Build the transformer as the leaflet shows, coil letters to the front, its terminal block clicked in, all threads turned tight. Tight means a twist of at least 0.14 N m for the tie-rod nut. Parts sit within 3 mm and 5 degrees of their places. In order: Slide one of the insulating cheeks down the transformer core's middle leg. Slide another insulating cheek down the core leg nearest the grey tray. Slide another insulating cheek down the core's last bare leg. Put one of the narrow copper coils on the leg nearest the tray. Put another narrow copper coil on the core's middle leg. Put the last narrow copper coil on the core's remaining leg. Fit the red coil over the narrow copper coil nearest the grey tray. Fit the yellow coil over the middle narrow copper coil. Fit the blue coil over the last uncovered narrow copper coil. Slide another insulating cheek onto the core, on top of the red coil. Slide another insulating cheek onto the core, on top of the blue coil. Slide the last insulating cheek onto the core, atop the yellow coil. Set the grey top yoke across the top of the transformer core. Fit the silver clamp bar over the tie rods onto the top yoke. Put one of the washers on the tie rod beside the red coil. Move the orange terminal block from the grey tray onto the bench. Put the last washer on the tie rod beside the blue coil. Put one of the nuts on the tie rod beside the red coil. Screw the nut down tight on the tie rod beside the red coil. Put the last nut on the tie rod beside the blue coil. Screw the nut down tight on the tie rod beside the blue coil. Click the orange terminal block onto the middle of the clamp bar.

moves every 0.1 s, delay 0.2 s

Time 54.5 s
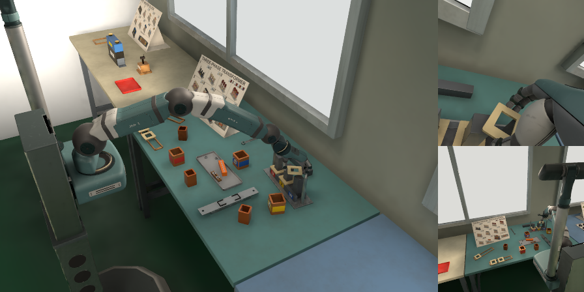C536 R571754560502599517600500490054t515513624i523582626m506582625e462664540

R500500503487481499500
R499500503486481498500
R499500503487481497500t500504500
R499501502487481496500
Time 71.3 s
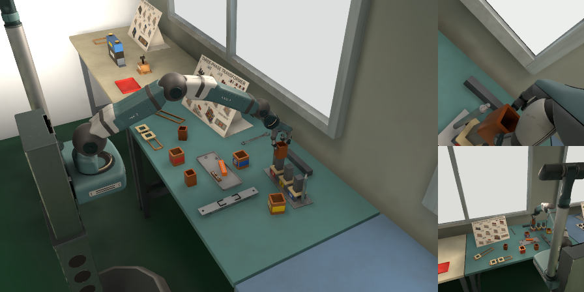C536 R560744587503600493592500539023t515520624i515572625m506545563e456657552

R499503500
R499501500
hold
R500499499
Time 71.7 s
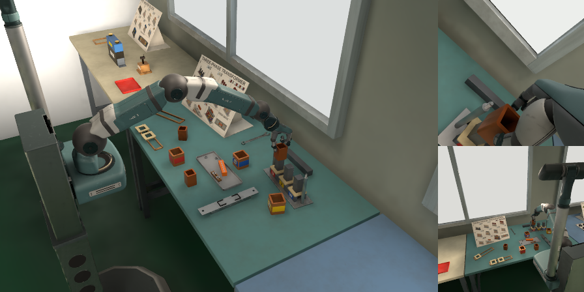C536 R560746587502600493592501539023t515520624i515572625m506545563e456657552

hold
hold
hold
R500508500500499500500
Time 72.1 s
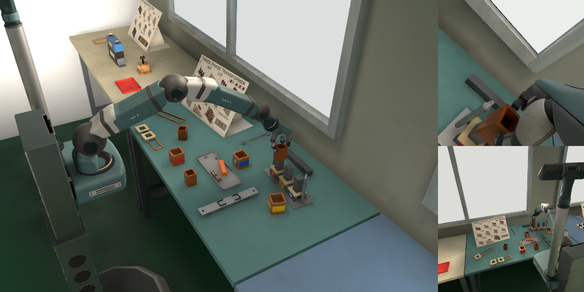C536 R560747586503600493592500539023t515520624i515572625m506545563e456657552

R500519500
R500525500
R500524500500500499500
R499521500
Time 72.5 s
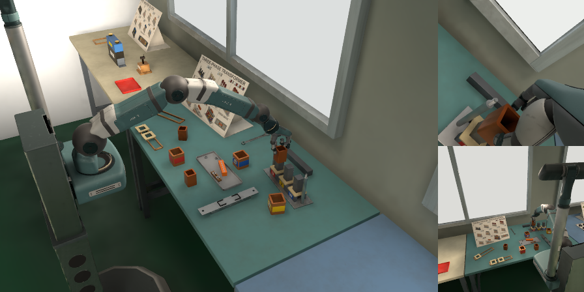C536 R560752586502600492592501539023t515520624i515572625m506545563e458661553

R499516500
R500509500
hold
hold
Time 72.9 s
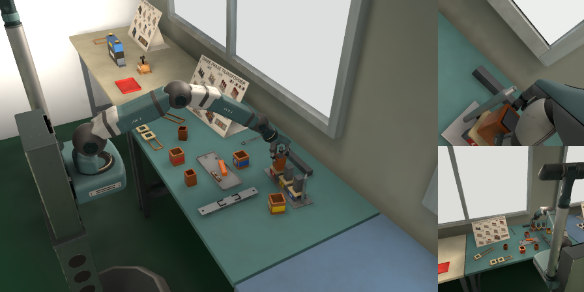C536 R560760586503600492592500539023t515520624i515572625m506545563e459665553

hold
R500500500t501510498i501490498
Rt501500500i500499500
Rt500498500i500502500
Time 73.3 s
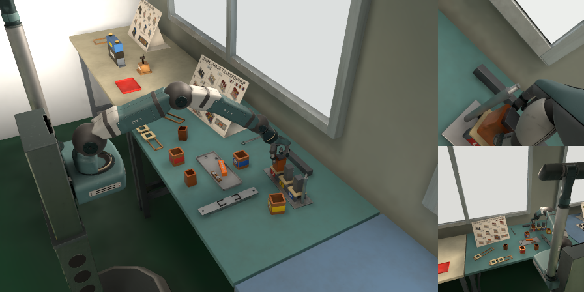C536 R560761586503600492592500539023t515520624i515572625m506545563e460665553

Rt500496500i500504500
Rt500494500i500507500m500499503
Rm500500506
Rt500497500m500500506
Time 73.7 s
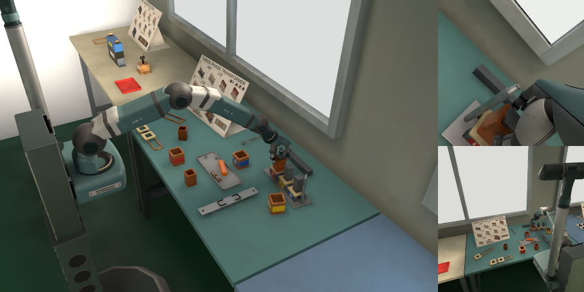C536 R560761586503600493592500539028t515517624i515576625m506545563e460665553

Ri500501500m500500506
Rm500499505
Rm500499504
Rm500500503
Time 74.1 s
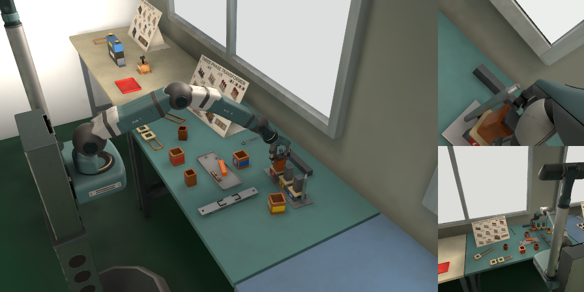C536 R560761586503600493592500539034t515513624i515580625m506544570e460665553

Rt500501500
Rm500500501
R499492500
R500478500
R500467500
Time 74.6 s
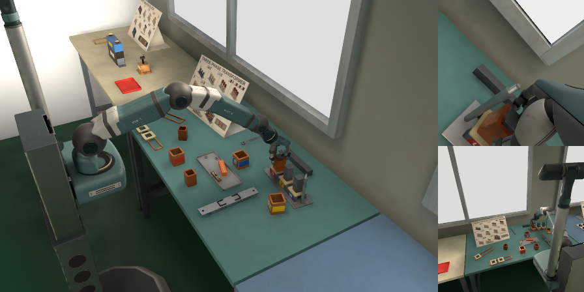C536 R560761586503600492592500539033t515513624i515580625m506544574e459664553

R499466500
R500474500
R500488500
hold
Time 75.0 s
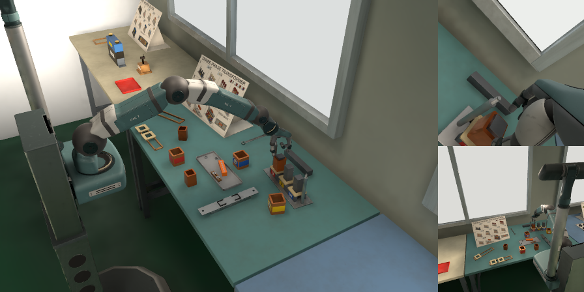C536 R560749586504600493592500539033t515513624i515580625m506544574e457658552

R500500500
hold
B496500500
B484500500
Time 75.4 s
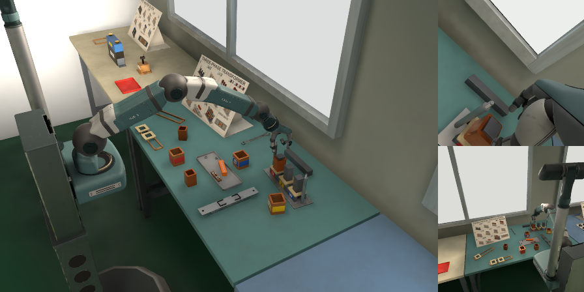C536 R560746586503600493592500539033t515513624i515580625m506544574e456657552

R499499499 B468500500
R497497498500500500500 B457500500
B455500500
B462500501
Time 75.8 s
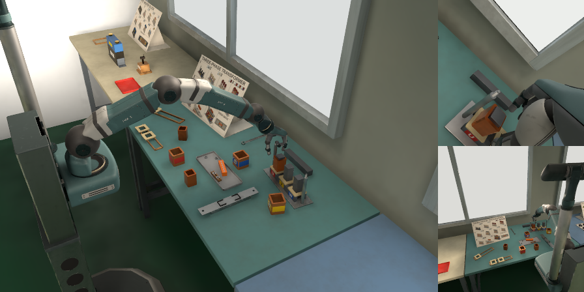C536 R550746580503600492592500539033t515513624i515580625m506544574e446657546

B477500501
hold
hold
hold
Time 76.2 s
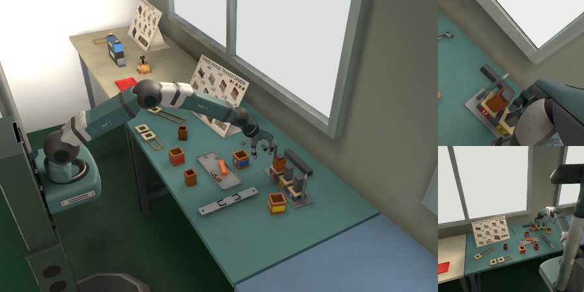C536 R539746575503600493592500540033t515513624i515580625m506544574e437657541

hold
hold
hold
hold
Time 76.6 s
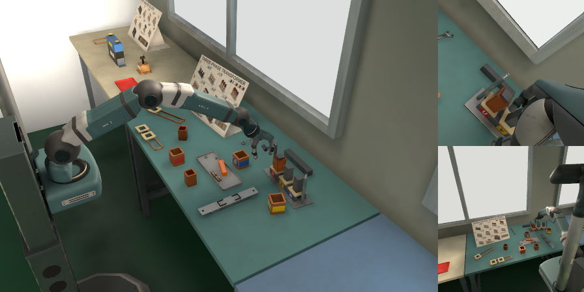C536 R540746576503600492592500540033t515513624i515580625m506544574e437657541

hold
hold
R484497500
R466495499501500500500
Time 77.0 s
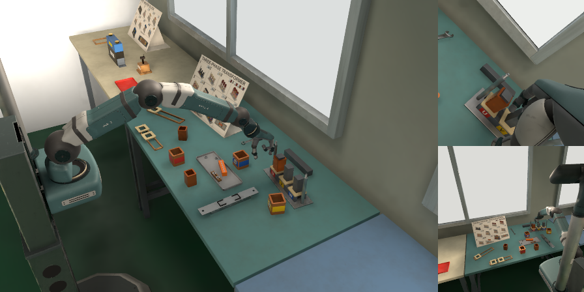C536 R540746576503600492592500540033t515513624i515580625m506544574e437657541

R450499498501499500500
R441508498501499501500
R437514499501499502500
R435515499502499502500
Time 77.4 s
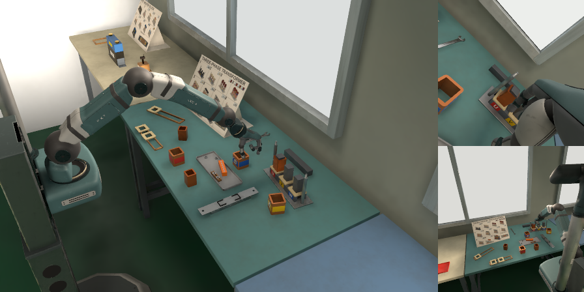C536 R524746575504600494592499540033t515513624i515580625m506544574e430646540

R434515499
R435515499502498502500
R437515499
R440514500501498502500
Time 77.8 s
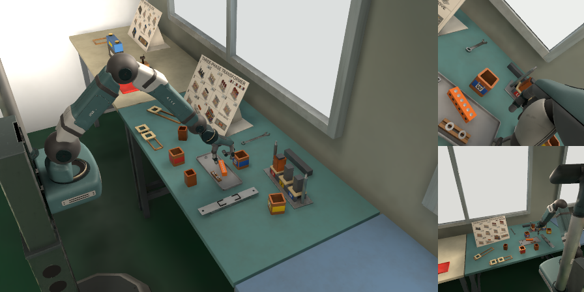C536 R496752574503600497591499542033t515513624i515580625m506544574e419633540

R447513500501497501500
R455514500501497501500t500497500i500502500
R467515501
R477514501500498501500i500502500
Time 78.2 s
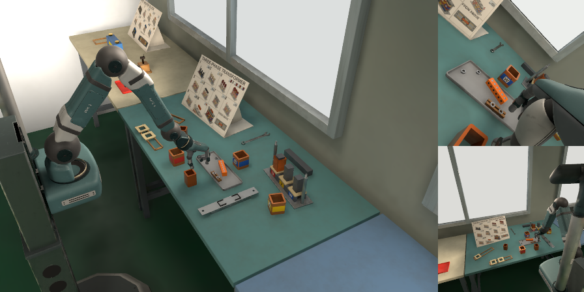C536 R472758573502600499589499545033t515513624i515580625m506544574e411627541

R488508501t500499500
R495503501
R499500501
hold
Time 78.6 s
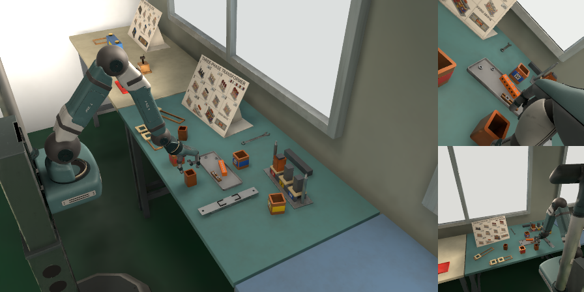C536 R463763574501600499588500547037t515511624i515582625m506543574e411628543

hold
hold
R500510500
R501520500499499500500
R501522500
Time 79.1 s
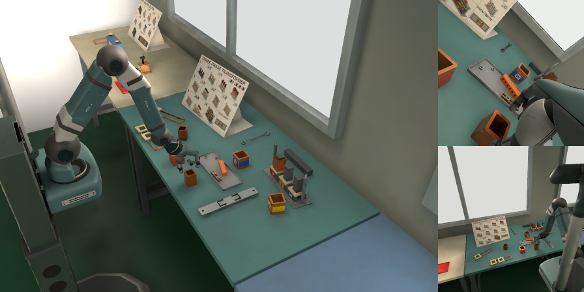C536 R463763574501600499588500547037t515511624i515582625m506543574e412629543

R500517500
R500509500
hold
hold
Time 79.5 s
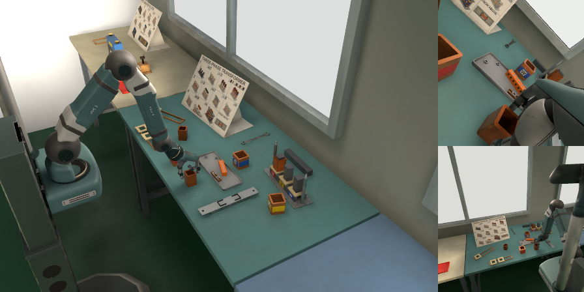C536 R463771574501600498588500548037t515511624i515582625m506543574e416634546

Rt500506500i500494500
Rt500512500i500488500
Rt500512500i500488500
Rt500501500i500498500
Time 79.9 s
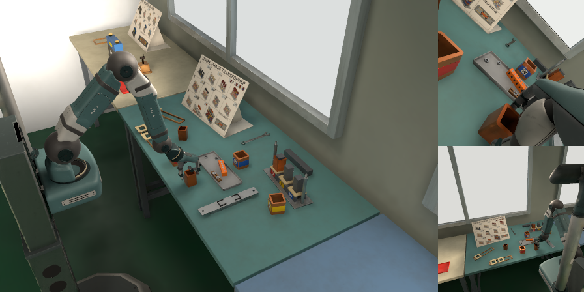C536 R464771574501600498588500548033t515513624i515579625m506543574e417634546

Rt501501499i501498499m500500498
Rm500500497
Rt500504499i500495499m500500497
Rt500504500i500495500m500500497
Rm500500497
hold
